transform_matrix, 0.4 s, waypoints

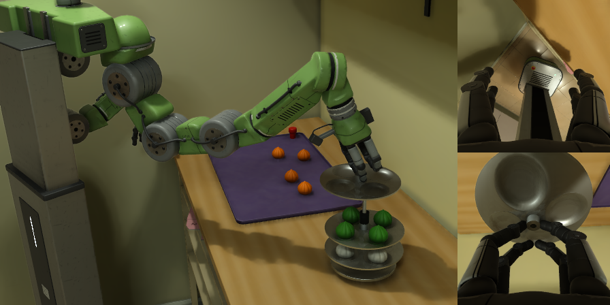R 356 -721 1088, 33 -17 -93, 48 88 1, 18, tips 19 -17 146, 18 17 146, -18 9 144, -18 -8 143. L 344 192 902, 0 0 -100, 31 -95 0, 126, tips 18 74 147, 18 -74 147, -18 -74 147, -18 74 147. Base. Camera -632 -1531 1663, 55 74 -38, 78 -62 -6
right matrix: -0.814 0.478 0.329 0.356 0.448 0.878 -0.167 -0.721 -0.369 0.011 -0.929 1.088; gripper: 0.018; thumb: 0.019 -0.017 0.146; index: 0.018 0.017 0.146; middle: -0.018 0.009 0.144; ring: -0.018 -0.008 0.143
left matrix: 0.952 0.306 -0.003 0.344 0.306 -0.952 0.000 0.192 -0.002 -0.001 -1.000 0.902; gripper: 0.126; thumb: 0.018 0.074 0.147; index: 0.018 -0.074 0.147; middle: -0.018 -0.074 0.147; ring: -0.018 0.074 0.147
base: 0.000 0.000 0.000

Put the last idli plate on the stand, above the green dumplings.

right matrix: -0.812 0.481 0.330 0.348 0.448 0.877 -0.177 -0.740 -0.375 0.004 -0.927 1.073; gripper: 0.003; thumb: 0.019 -0.012 0.144; index: 0.018 0.008 0.143; middle: -0.018 0.009 0.143; ring: -0.018 -0.009 0.143
left matrix: 0.953 0.303 -0.006 0.344 0.303 -0.953 0.001 0.193 -0.005 -0.003 -1.000 0.901
